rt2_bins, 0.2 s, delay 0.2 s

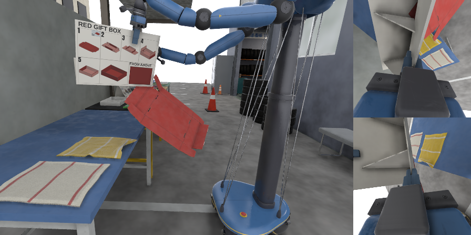R 781 -103 1234, 36 80 -47, 38 -59 -71, 3. L 793 125 1358, 23 -16 -96, -46 85 -25, 7. Base. Camera 592 1199 1232, -3 -97 -26, -100 2 3

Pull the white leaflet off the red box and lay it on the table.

0 128 128 128 128 128 128 254 130 127 129 130 128 127 255 128 128 128
